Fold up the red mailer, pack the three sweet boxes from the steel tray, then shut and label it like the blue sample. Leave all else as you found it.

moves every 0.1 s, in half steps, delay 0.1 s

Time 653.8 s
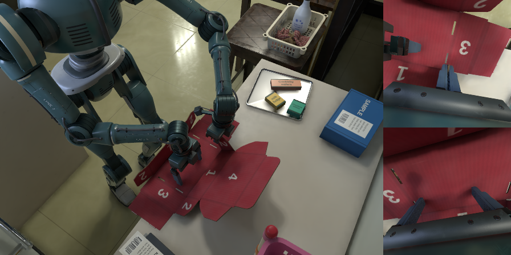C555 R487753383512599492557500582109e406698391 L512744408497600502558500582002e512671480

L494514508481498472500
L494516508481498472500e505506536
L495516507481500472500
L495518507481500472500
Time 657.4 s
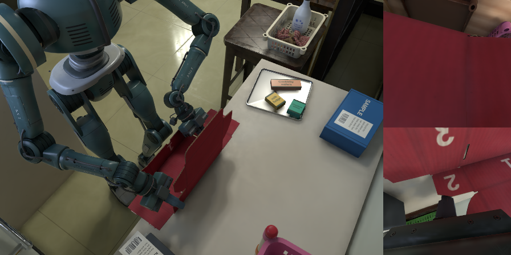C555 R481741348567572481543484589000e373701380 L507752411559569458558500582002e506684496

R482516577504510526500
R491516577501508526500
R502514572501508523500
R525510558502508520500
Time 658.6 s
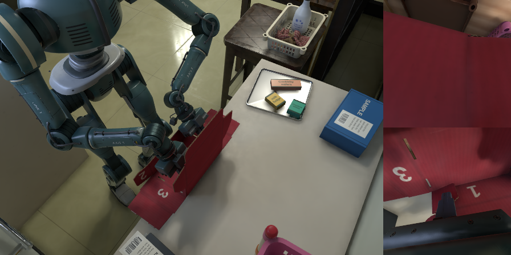C555 R483741372540590481555493583000e389704391 L507752411559569458558500582002e506684496

R423456522513498515500
R411454520516498518500
R405458519518498521500
R401478526517500525500
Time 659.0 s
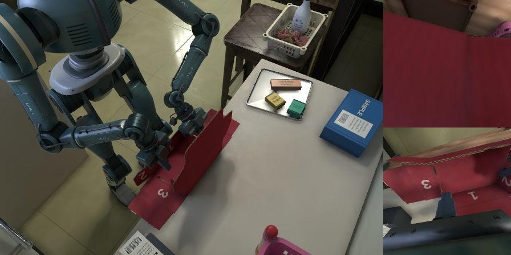C555 R465731376529595491555491583000e380705390 L507752411559569458558500582002e506684496

R400502535515502529500
R407524537514502531500
R420540530511502525500
R454566517508500515500
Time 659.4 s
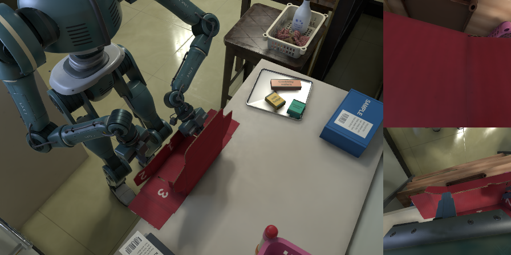C555 R445734384510600500557494582000e371706392 L507752411559569458558500582002e506684496

R487586501502500506500
R506578473496500495500
R515556450492500488500
R527532437491500487500
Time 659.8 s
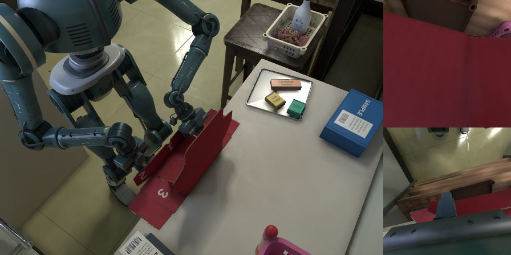C555 R444749379512599498557495582000e365706393 L507752411559569458558500582002e506684496

R544512438494500490500
R561502454506500495500
R572502476518498500500
R575500509525498507500
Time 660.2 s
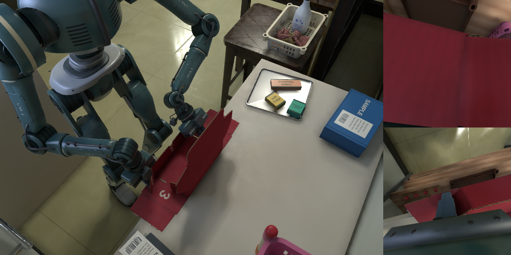C555 R456751370516599503556489582000e376705388 L508752411560569459557500582002e506685496

R566498535524500516500
R546500555518500524500
R523500562509498529500
R505502554503498524500
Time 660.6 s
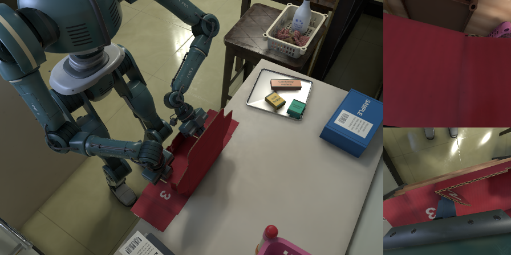C555 R465751380500599516557487581000e394702389 L508752411560569459557500582002e506685496

R497502540499500517500
R494502521498500510500
R500502503500500503500
R506504476503500492500
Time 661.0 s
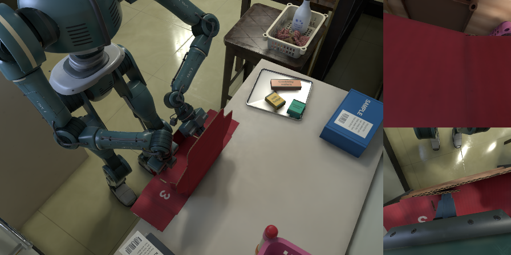C555 R464750385492599515558493581000e396702391 L508752411560569458557500582002e506685496

R507502451503502479500
R491502436495502473500
R472500434488500471500
R449486457482500479500
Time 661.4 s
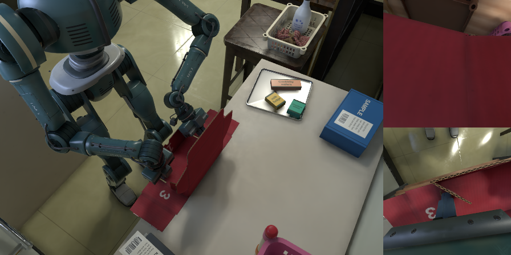C555 R462750373510599512556484581000e386703388 L508752411560569458557500582002e506685496

R434472489479500489500
R433466521483502496500
R442466540486502502500
R468472557
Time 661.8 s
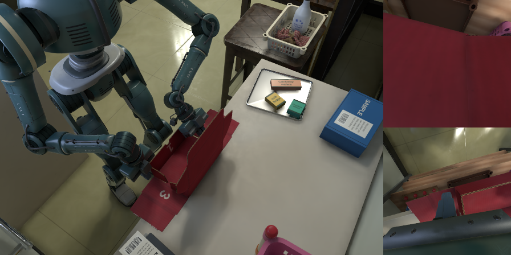C555 R448743376516599498556492582000e369705390 L508752411560569458557500582002e506685496

R497482564495500504500
R527494546
R544500520
R541502498
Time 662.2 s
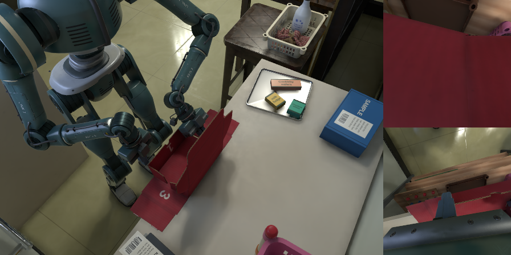C555 R451740386515599496556495582000e372707394 L508752411560569458557500582002e506685496

R530500489
R518502490
hold
hold
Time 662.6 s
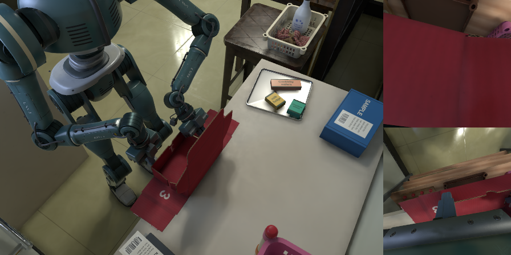C555 R455740384514599496557495582000e376706393 L508752411560569458557500582002e506685496

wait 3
R503502497
R505504496
hold
R503502497
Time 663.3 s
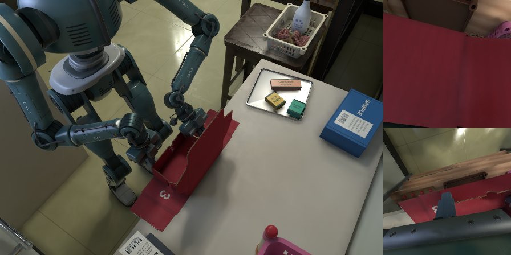C555 R455740384514599496556495582000e377706393 L508752411560569458557500582002e506685496

hold
R497502497500500500540
R482506492499500496540
R464510484496500490540
R449514473494500487540
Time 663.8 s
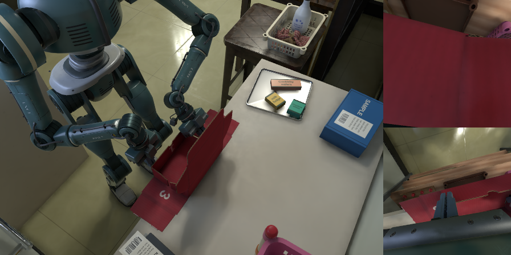C555 R453741383517598495556494582012e370706393 L508752411560569458557500582002e506685496

R443520465491500484534
R442534447487500479500
R444546430485500474500
R447554421483500472500
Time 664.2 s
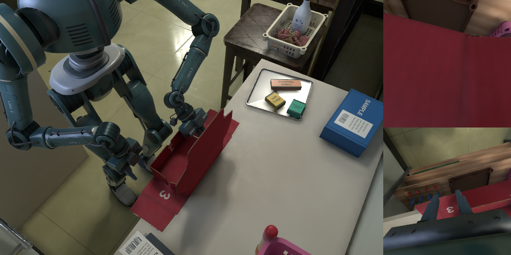C555 R442745375529595489555493583043e354704393 L508752411560569458557500582002e506685496

R454558421483498472500
R467562423486498472500
R483560427488498474500
R514544437487498477500
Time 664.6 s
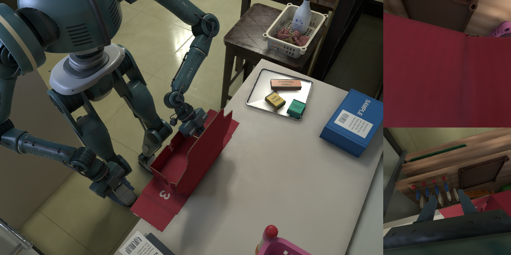C555 R432759357550584479552491585050e336696392 L508752411560569458557500582002e506685496

R540518452491498481500
R541482474497496487500
R527452495501496492500
R519438507505496496500
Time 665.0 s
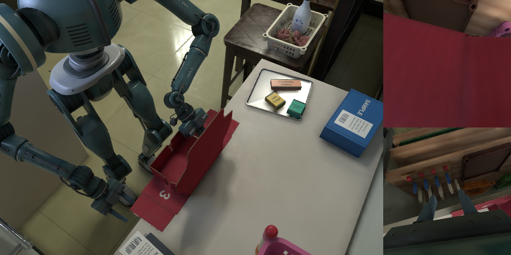C555 R437761349560576476549489587050e339696388 L508752411560569458557500582002e506685496

R518436514507494496500
R525438523508492493500
R531442532509490492500
R536446538510490494500
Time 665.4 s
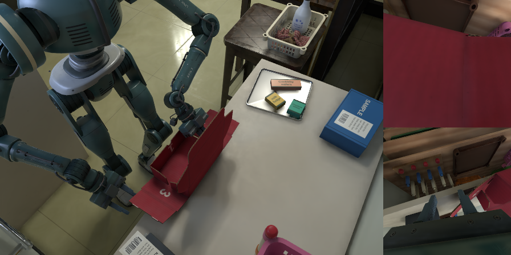C555 R441746352565574483544482588050e336692384 L508752411560569458557500582002e506685496

R540452542510490494500
R541454544509492495500
R540454542509494498500
R541458541508498503500
